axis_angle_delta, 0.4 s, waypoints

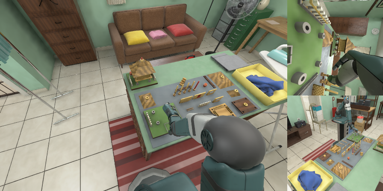R 275 550 113, 69 39 -61, -41 90 11, 10, tips 15 29 124, 15 65 125, 6 43 74. Base. Head 72 54. Camera -38 242 803, 19 55 -81, 95 -32 0

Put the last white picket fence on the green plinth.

position: 13.9 -0.8 -1.0; rotation: -0.20 0.03 -0.98 11.6; gripper: 1.2; thumb: 0.0 -0.1 0.0; index: 0.1 0.0 0.0; middle: 0.0 0.0 0.0
base: 0.0 0.0 0.0
